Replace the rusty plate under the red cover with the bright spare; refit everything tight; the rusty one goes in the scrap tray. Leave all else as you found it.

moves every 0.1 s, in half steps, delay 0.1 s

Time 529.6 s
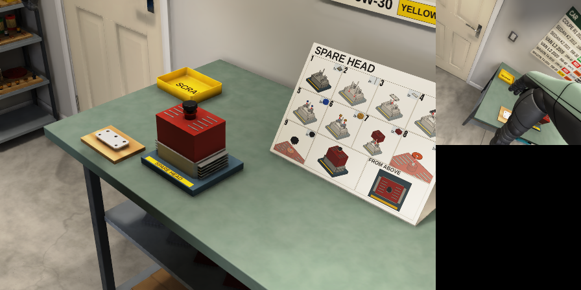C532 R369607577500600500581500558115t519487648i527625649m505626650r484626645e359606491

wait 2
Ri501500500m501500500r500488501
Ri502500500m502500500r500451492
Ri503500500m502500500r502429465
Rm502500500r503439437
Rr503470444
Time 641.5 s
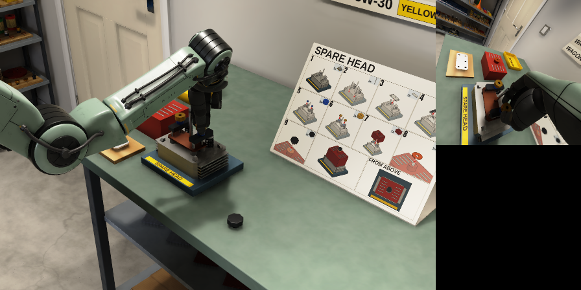C532 R491663530500600500498500600016t520539648i531575650m507574650r487552568e429624450

R498498499t500499500i500501500m500501500
R498500499500498500500
R498500499500502500500t500499500i500501500
R498500499500528500500m500500499
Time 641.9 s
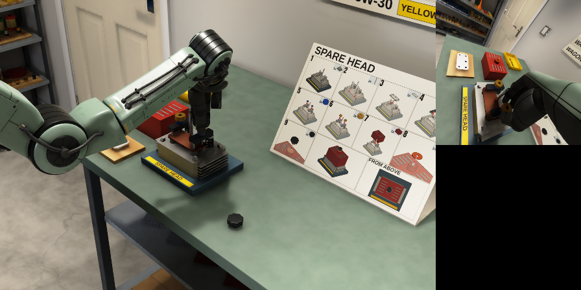C532 R491663530500600500498500600019t520537648i531576650m507576650r487552568e429624449

R498500499500556500500t500498500i500502500m500502500
R496500499499568498500t500496500i500504500m500504500
R498500501499570498500m500503500
R501500502499570498500t500499500i500501500
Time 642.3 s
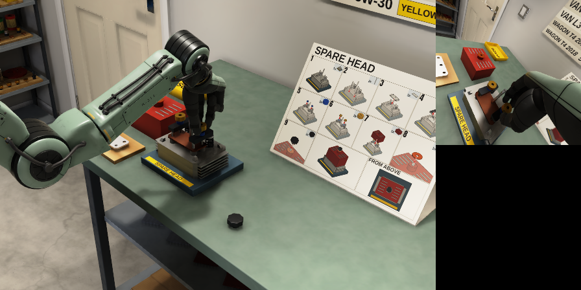C532 R490663530499600500544500590026t519534648i531580650m507579650r487552568e419631447

R501500502499570498500m500501500r500499502
R500500500499570498500t500499501r500498506
R498500501498570501500m501501500r500499506
R499498502498570501500i500501500r500499507
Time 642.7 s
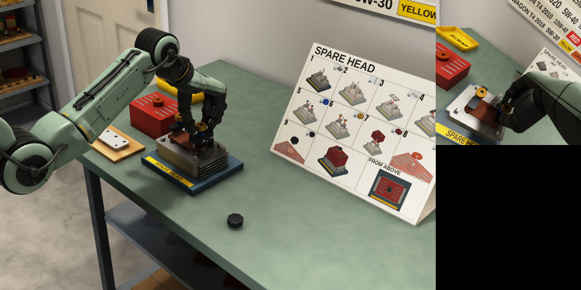C532 R490663530499600500583501555027t519533649i531580650m507580650r487550573e412633450

R501498502499570498500t500499500r500499506
R501500502498572499500r500498505
R501500502498572499500t500502500i500498500m500498500r500499503
R501498502498576499500t500505500i500495500m500495500
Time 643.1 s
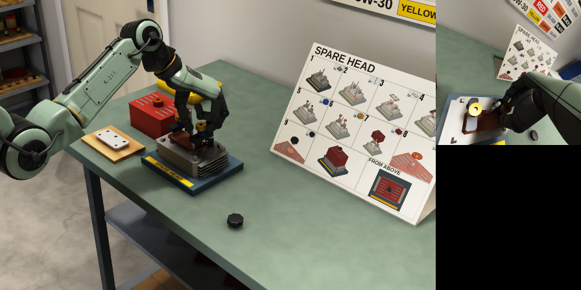C532 R490663530499600501600501504028t519533649i531580650m508580650r487548579e411629458

R501498502498574499500m500495500
R501498502498550499500t500501500i500499500m500499500
R500498500498516499500t501506498i499497499m500498499r500500499
R499498498499474498500t502515495i498493497m500494496r500500496
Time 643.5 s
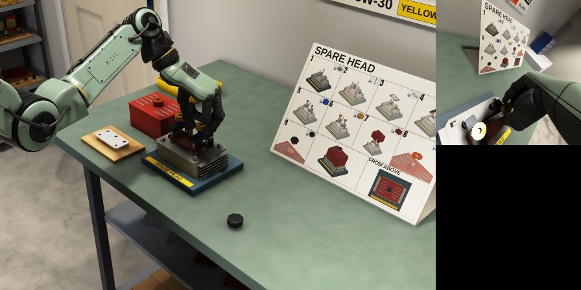C532 R490663531500600500595500468021t519537648i531577650m508577650r487549579e413623466

R499498498500440500500t503523492i498489496m499490495
R501498498500428500500t502520493r500500496
R501498498500426500500t501520494i499488497m499490497r500500497
R501496498502426499500r500500497
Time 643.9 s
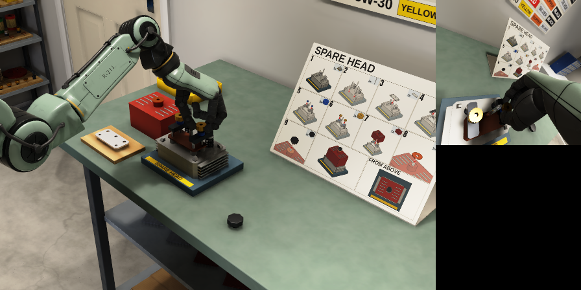C532 R490663531499600499598501518016t521540647i531576649m507575648r487549574e411631456

R501498498502428499500r500500497
R501498498502430499500t501520493r500501497
R501498498502432499500
R502498499502432499500t500517494i498490497m501491496r500501497
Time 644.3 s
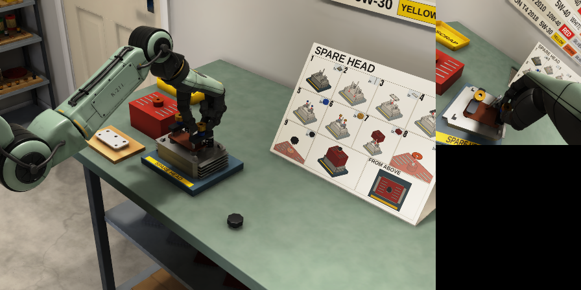C532 R490663530500600499575500566015t521540648i531575650m507575649r487549571e413633449

R504498499501430502500t500519493i498489496r500501497
R504498499501430502500t500520493m500490496
R502498499502430501500r500501498
R502498499502430501500r500501499
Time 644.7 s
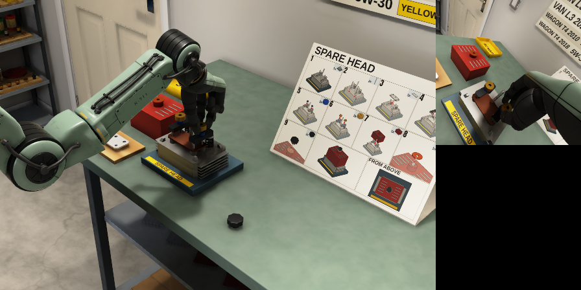C532 R490663530500600500531500595015t520540648i531574649m508575649r487551568e422630448

R502498499501432502500
R502494499501456502500
R502490499501484502500
hold
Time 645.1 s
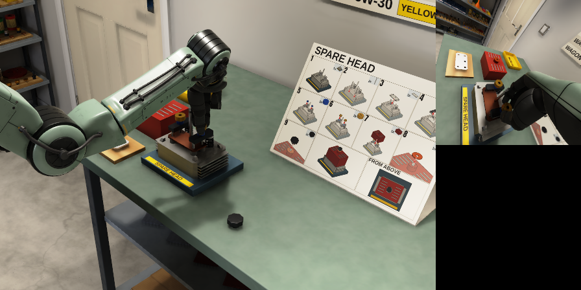C532 R490663530499600499498501600016t520540648i531575649m507575649r487551567e429624450

hold
R500494500t500516495i498491498m500492497
R500498500501498498500t500506498i499497499m500497499
Rt500499500i500500499m500501500
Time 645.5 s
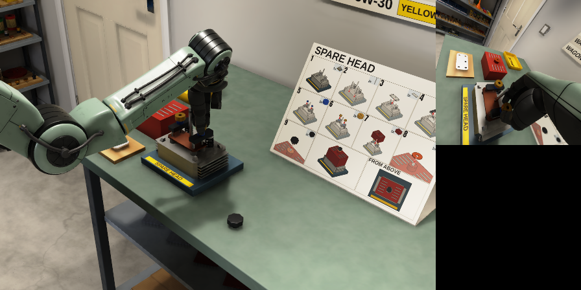C532 R490663530500600500498500600016t520540648i531576650m507575649r487551567e429624450

R500498500500502500500i500500499
R498500501500528500500i500501500m500501500
R498500499500558500500t499500500i500501500
R496500499500568500500t500498500i500503500m500503500
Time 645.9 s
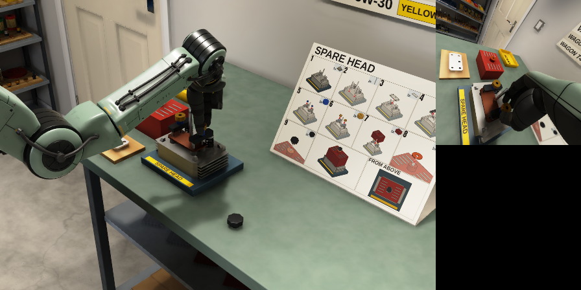C532 R490663530500600500520500598020t520537648i531577649m507576650r487551567e424628448

R496500501500570500500i500503500m500503500
R498502501500570500500
R500504500499568498500t500498500i500500501r500499502
R498502501498570499500t499497500r500499506
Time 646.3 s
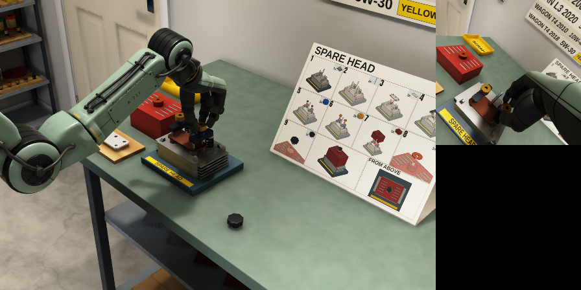C532 R490662530499600501562500579025t520535648i531580649m507579650r487551567e417632447

R498502501498570499500m501501500r500497508
R498502501498568499500i500501500r500498508
R498502501498570501500r500499506
R498502501498572501500t500499500r500500504
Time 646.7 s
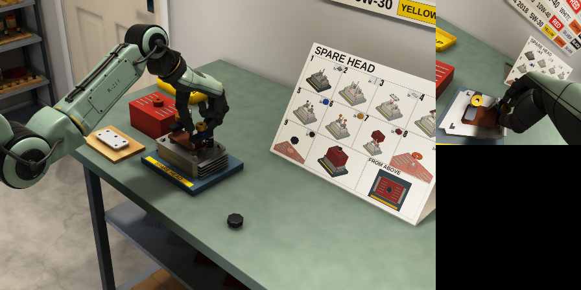C532 R490662530499600501595501530028t520533648i531580650m508580650r487548577e411632453

R501502502498572499500t500501500i500497500m500498500r500500503
R501502502498576499500t500504500i500494500m500495500
R498500501498574499500
R498500501498546501500i500496500m500496500
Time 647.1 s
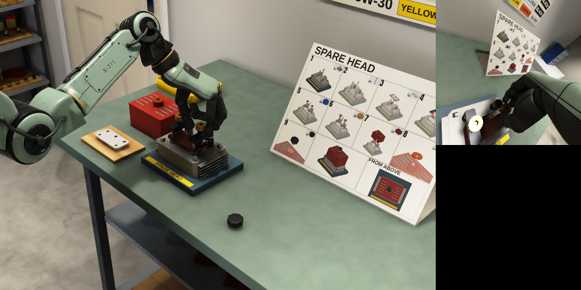C532 R490662531500600501597500474021t520536648i531576650m508577650r487548580e412625464

R500502500498510501500t500499500i499499500m499500500
R499500498498470501500t500505499i499496499m500497499r500500499
R499500496498438501500t501515496i499492497m500493497r500500496
R499500496500426500500t502523492i498487495m500488495
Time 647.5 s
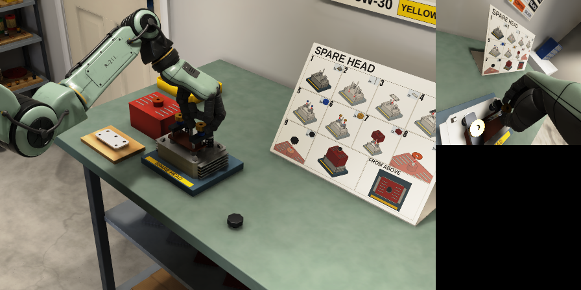C532 R490663531500600500600500491018t520538648i531575650m508575649r487548579e412627461

R499500496500426500500r500500496
R499500498502428499500t502521493i498486496m499489496r500500497
R499500498502430499500r500500497
R501500498500430500500r500500497
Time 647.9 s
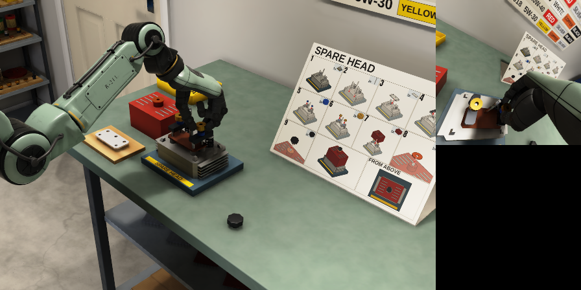C532 R490663530500600499589500545016t520539648i531574650m508574649r487548574e411633451

R501500498501432502500t502520494i497488496r500501497
R499500498502432501500t501517494i497489496m500491496r500501497
R499500498502430501500t502521493i497487496m500490496r500501497
R501500498501430502500r500501497
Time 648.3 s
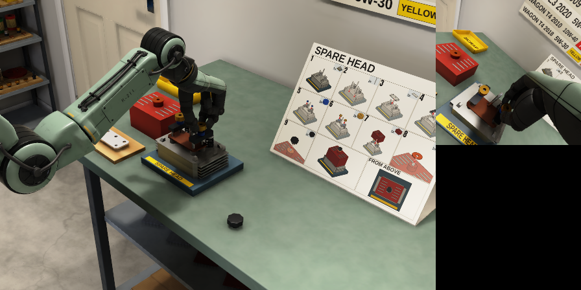C532 R490663530501600500554500584016t520539648i530574650m508574649r487549570e417632447

R501500498501430502500
R501502498501430502500r500502498
R501500498501434502500
R501496498501458502500i498487495
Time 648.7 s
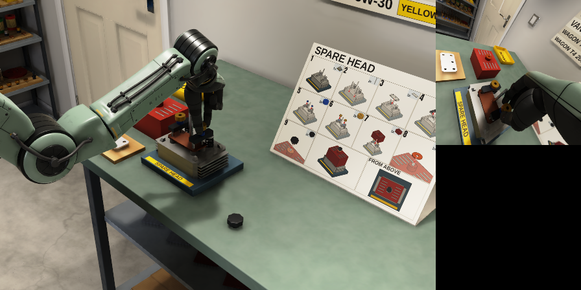C532 R490663530501600500510500599016t520539648i530574650m508574649r487551568e425627448

R501494498
R499494498
hold
hold
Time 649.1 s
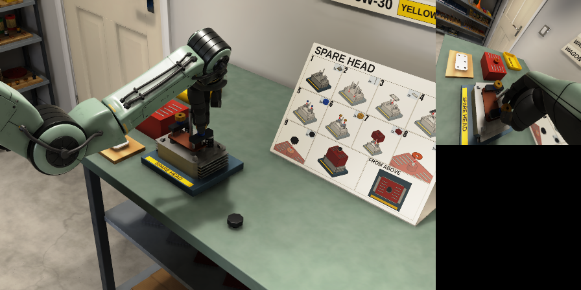C532 R490662530500600500498500600016t520539648i530573650m508574649r487552567e429624450

hold
R498484501
R498468501
R498452501
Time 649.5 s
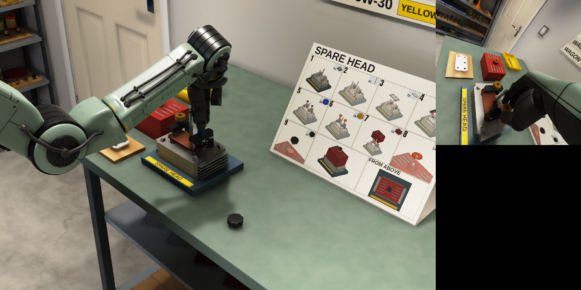C532 R490658530500600500498500600016t520539648i531573650m508574649r487552567e429623450

R501444498
R511456485500504500500
R521474470500510500500
R538496449501516502500
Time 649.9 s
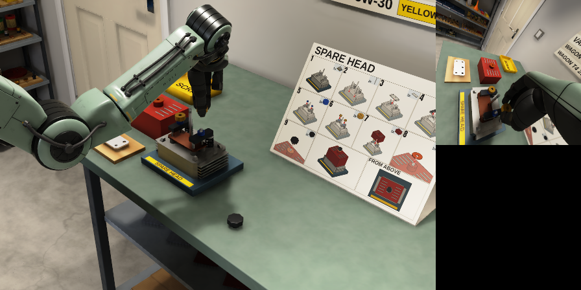C532 R493649527501600500502500600016t520539648i531573650m508574649r487552567e431622449

R550512431499520502500
R556526421498522501500
R557532419500522500500
R558536421500522500500
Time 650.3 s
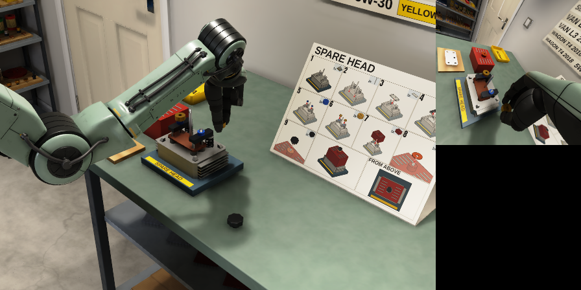C532 R505654510499600500518500598016t520539648i531573650m508574649r487552567e433625441

R556538421499522498500
R554540422499524498500
R556540421499524498500
R556540421498522501500
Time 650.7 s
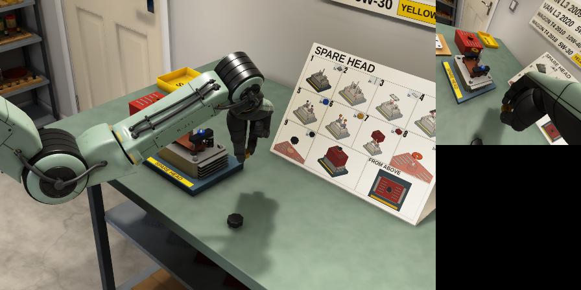C532 R517663493500600501535500593016t520539648i531573650m508574649r487552567e434627432

R556540421498522501500
R556540423499524498500
R554540424499524498500
R553542424499524498500
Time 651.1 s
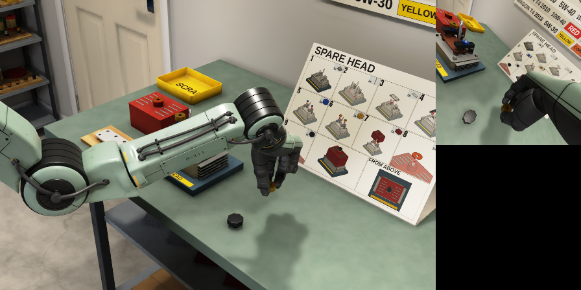C532 R529672475499600500551500586016t520539648i531573650m508574649r487552567e436627425

R553544424499524498500
R553548426499522498500
R552548431499522498500
R544550441499520498500
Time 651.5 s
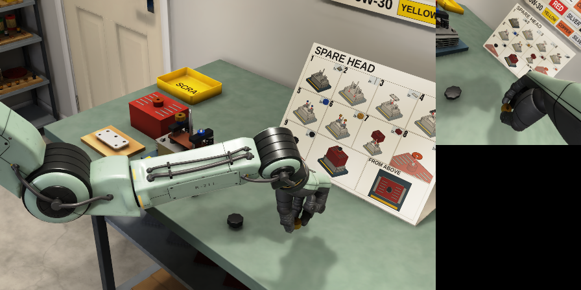C532 R541682459499600501566500575016t520539648i531573650m508574649r487552567e441625419

R532550455499518498500
R518542475499512498500
R508532490498506499500
R502522499
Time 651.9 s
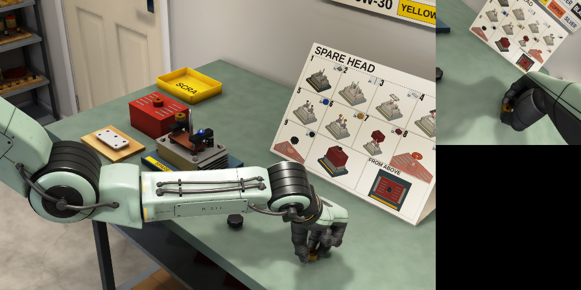C532 R546692451499600500573501569016t520539648i531573650m508574649r487552567e443622417

R499512504t502517495i499491497m499492497
Rt501506499i500497499m500497499
Rt500499500i500501500m500501500
R500500500
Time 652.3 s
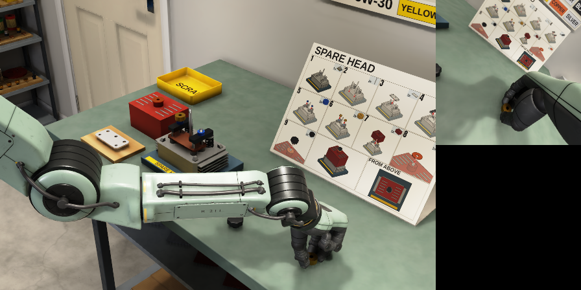C532 R546694452500600500573500569018t520537648i531574650m508574650r487552567e443622418

Ri499501500m500501500
Rt500500499i500501500m500501500
Rt500498500i500503500m500503500
Rt500493500i500509500m500508500r500499503
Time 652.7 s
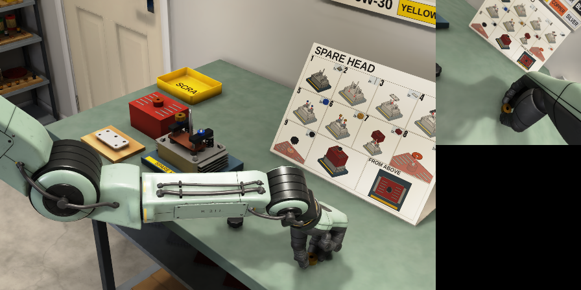C532 R546694452500600500573500569021t519536648i531575650m508576650r487552567e443622418

Rt500491501i500511500m500508500r500499506
Rt500494501i500510500m500505500r500499507
R500496500t500499500m500501500r500499507
R498478501500502500500i500501500m500499500r500499506
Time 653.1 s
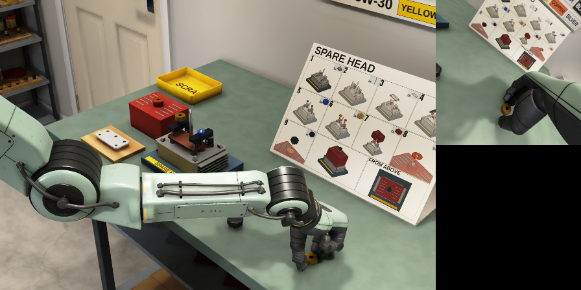C532 R546693452500600500573500569038t519528649i531587650m508584650r487550575e443623418

R495458505i500496500r500498505
R483448521500508500500t500501500
R469446541500514500500
R456450559500518500500
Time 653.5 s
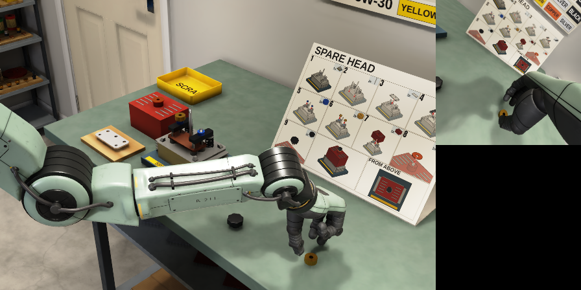C532 R542683456500600500577500564034t519530648i531583650m508583650r487548579e437627420

R448454571500518500500i500499500
R445460574501518502500
R444462577501520502500
R442464577500520500500
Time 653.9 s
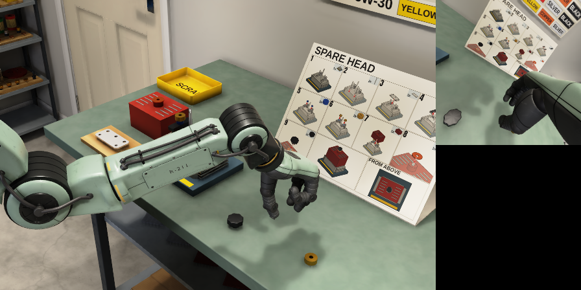C532 R531673473500600500586500552033t519530648i531582650m508583650r487548579e427633426

R442466577498518501500
R442468577499518502500
R442468577501518502500
R444468577500518500500
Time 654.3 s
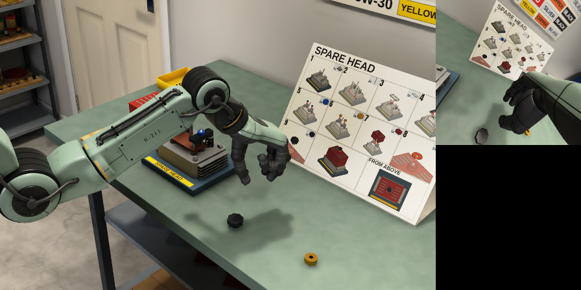C532 R517666490500600500592500539033t519530648i531582650m508583650r487548579e420635434

R444468579500520500500
R442468579501520502500
R442468577501518502500
R442468577498518501500
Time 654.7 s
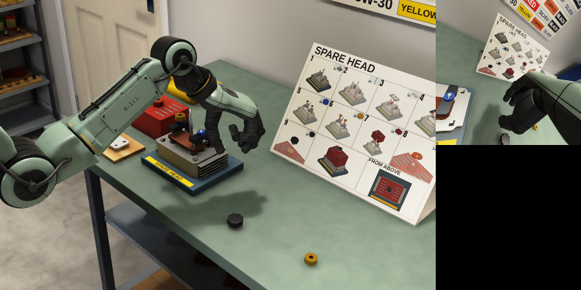C532 R505659507500600500597500524033t519530648i531582650m508583650r487548579e416634444

R442468577498518501500
R442468579501518502500
R442470577501518502500
R442472577500518500500
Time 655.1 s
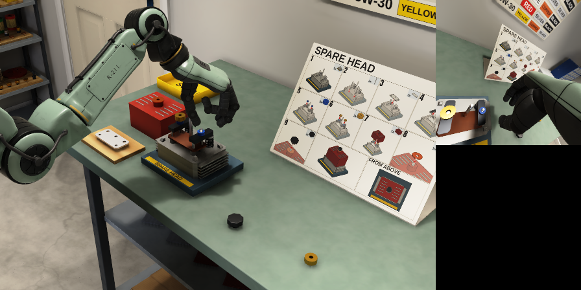C532 R492652524500600500600500509033t519530648i531582650m508583650r487548579e413630456

R442476577500518500500
R445484574500518500500
R451492567500516500500
R465506546501512502500
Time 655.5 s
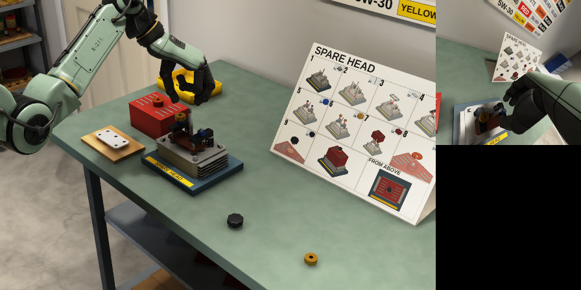C532 R479648541501600500600499495033t519530648i531582650m508583650r487548579e409623468

R478516528501508502500
R492514510
R499504502
R500500500500500500500
